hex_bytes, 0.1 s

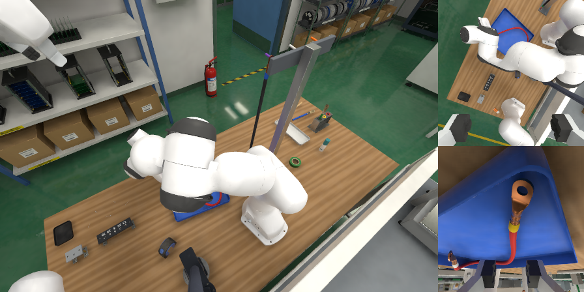R -223 844 499, 50 86 -9, 17 0 98, 30. L -303 161 320, 26 95 16, 86 -15 -49, 80. Camera 1666, 0 79 61, 100 0 0

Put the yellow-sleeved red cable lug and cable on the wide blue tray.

7297D67548007D77FC80A800800800800800800000
